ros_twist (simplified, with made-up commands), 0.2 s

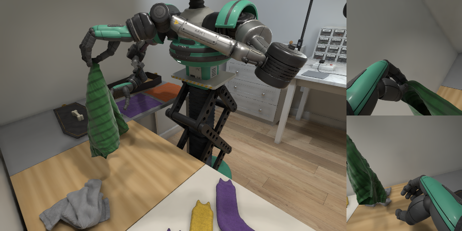R 421 -93 951, 50 65 -57, 86 -44 26, 34, tips 15 22 124, 21 72 125, 4 71 125, -12 72 122, -28 74 109. L 540 55 1192, 45 -35 -82, -65 51 -57, 0, tips 15 -48 121, 18 -59 125, 4 -57 125, -12 -52 122, -28 -53 109. Base. Camera 772 616 1330, -59 -63 -50, -71 70 -5

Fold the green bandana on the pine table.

right_twist: {linear: {x: 0.028, y: 0.048, z: 0.015}, angular: {x: 0.43, y: 0.14, z: -0.35}}
right_gripper: {position: 0.034}
right_thumb: {thumb_x: 0.000, thumb_y: 0.000, thumb_z: 0.000}
right_index: {index_x: 0.000, index_y: 0.000, index_z: 0.000}
right_middle: {middle_x: 0.000, middle_y: 0.000, middle_z: 0.000}
right_ring: {ring_x: 0.000, ring_y: 0.000, ring_z: 0.000}
right_little: {little_x: 0.000, little_y: 0.000, little_z: 0.000}
left_twist: {linear: {x: 0.025, y: 0.003, z: -0.001}, angular: {x: 0.00, y: 0.00, z: 0.00}}
left_gripper: {position: 0.000}
left_thumb: {thumb_x: 0.000, thumb_y: 0.000, thumb_z: 0.000}
left_index: {index_x: 0.000, index_y: 0.000, index_z: 0.000}
left_middle: {middle_x: 0.000, middle_y: 0.000, middle_z: 0.000}
left_ring: {ring_x: 0.000, ring_y: 0.000, ring_z: 0.000}
left_little: {little_x: 0.000, little_y: 0.000, little_z: 0.000}
cmd_vel: {linear: {x: 0.000, y: 0.000}, angular: {z: 0.00}}
